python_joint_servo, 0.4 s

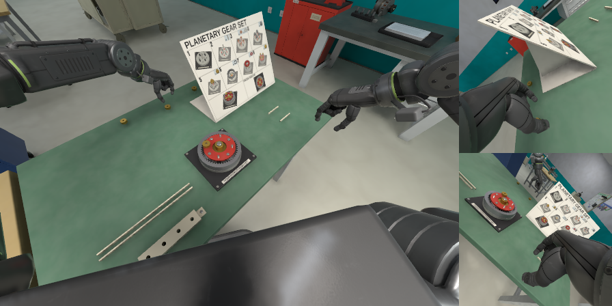R joints 124 106 -103 133 101 -74 -6, 352 -341 182, 1 0 -100, 82 58 1, 25, tips 12 13 105, 12 66 106, 5 36 62, -9 33 55, -18 33 50. L joints 108 26 -123 70 119 -37 -6, 660 106 116, 0 0 -100, -77 64 0, 26, tips 13 -13 105, 13 -66 105, 5 -37 62, -8 -34 56, -18 -32 50. Torso joints 648. Base. Head -13 57. Camera 121 -17 485, 53 -12 -84, -22 -98 0
right.servo_j([2.172, 1.852, -1.794, 2.321, 1.761, -1.289, -0.102])
right.gripper.move(0.025)
right.move_thumb(0.012, 0.013, 0.105)
right.move_index(0.012, 0.066, 0.106)
right.move_middle(0.005, 0.036, 0.062)
right.move_ring(-0.009, 0.033, 0.055)
right.move_little(-0.018, 0.033, 0.050)
left.servo_j([1.891, 0.455, -2.144, 1.227, 2.069, -0.647, -0.106])
left.gripper.move(0.026)
left.move_thumb(0.013, -0.013, 0.105)
left.move_index(0.013, -0.066, 0.105)
left.move_middle(0.005, -0.037, 0.062)
left.move_ring(-0.008, -0.034, 0.056)
left.move_little(-0.018, -0.032, 0.050)
torso.move(0.648)
base.move(0.000, 0.000, 0.000)
head.move(-0.218, 0.993)

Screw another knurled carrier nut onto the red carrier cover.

right.servo_j([2.172, 1.852, -1.794, 2.320, 1.762, -1.290, -0.102])
right.move_thumb(0.013, 0.013, 0.105)
right.move_middle(0.005, 0.037, 0.062)
left.servo_j([1.856, 0.353, -2.194, 1.040, 1.920, -0.658, 0.256])
left.move_ring(-0.008, -0.034, 0.055)
left.move_little(-0.017, -0.032, 0.049)
head.move(-0.215, 0.992)
